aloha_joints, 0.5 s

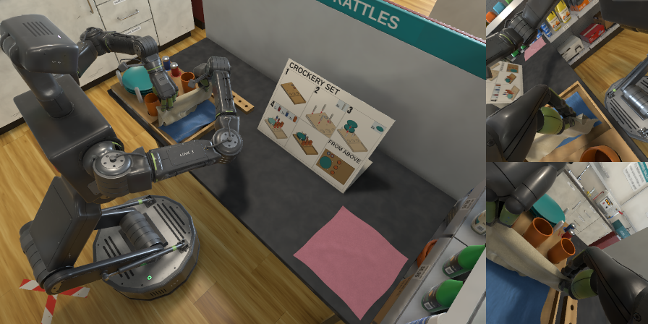R joints 76 16 -68 80 90 -63 -33, 518 73 904, 12 12 -99, 3 99 12, 0, tips 14 35 125, 25 50 126, 6 49 126, -10 43 56, -22 41 51. L joints 76 46 -68 123 100 -74 -14, 333 74 910, -7 6 -100, 1 100 6, 0, tips 14 -38 126, 25 -48 125, 7 -51 126, -10 -43 56, -22 -42 51. Torso joints 324. Base. Camera 18 -760 1753, 37 44 -82, 76 -65 0
[1.326, 0.802, -1.180, 2.154, 1.751, -1.286, -0.247, 0.00, 0.014, -0.038, 0.126, 0.025, -0.048, 0.125, 0.007, -0.051, 0.126, -0.010, -0.043, 0.056, -0.022, -0.042, 0.051, 1.333, 0.284, -1.192, 1.404, 1.571, -1.103, -0.573, 0.00, 0.014, 0.035, 0.125, 0.025, 0.050, 0.126, 0.006, 0.049, 0.126, -0.010, 0.043, 0.056, -0.022, 0.041, 0.051, 0.324, 0.000, 0.000, 0.000]

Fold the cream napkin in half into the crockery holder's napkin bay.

[1.325, 0.761, -1.220, 2.157, 1.679, -1.291, -0.192, 0.00, 0.016, -0.054, 0.121, 0.022, -0.042, 0.123, 0.006, -0.045, 0.123, -0.010, -0.043, 0.056, -0.022, -0.042, 0.051, 1.318, 0.291, -1.181, 1.393, 1.595, -1.109, -0.621, 0.00, 0.016, 0.050, 0.121, 0.022, 0.043, 0.123, 0.006, 0.042, 0.123, -0.010, 0.043, 0.056, -0.021, 0.041, 0.051, 0.324, 0.000, 0.000, 0.000]
